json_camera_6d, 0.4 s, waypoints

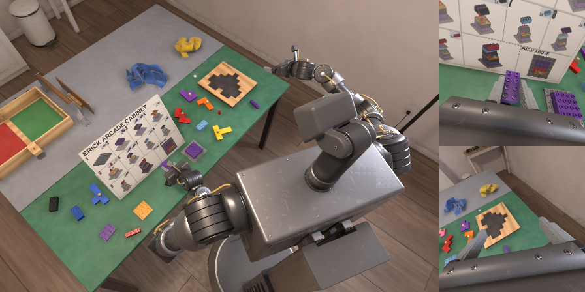R 274 -390 1393, -41 -35 84, 88 -40 26, 110. L -240 93 1343, -61 -23 75, 69 -62 37, 30. Base. Camera 1297, 3 -49 -87
{"right": {"position": [0.274, -0.390, 1.393], "rotation": [-0.249, -0.844, -0.475, 0.877, -0.404, 0.259], "gripper": 0.110}, "left": {"position": [-0.240, 0.093, 1.343], "rotation": [-0.378, -0.753, -0.539, 0.693, -0.616, 0.375], "gripper": 0.030}, "base": [0.000, 0.000, 0.000]}

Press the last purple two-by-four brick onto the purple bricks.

{"right": {"position": [0.274, -0.390, 1.393], "rotation": [-0.249, -0.844, -0.475, 0.877, -0.405, 0.259], "gripper": 0.110}, "left": {"position": [-0.173, 0.036, 1.379], "rotation": [-0.391, -0.740, -0.547, 0.666, -0.638, 0.386], "gripper": 0.000}, "base": [0.000, 0.000, 0.000]}
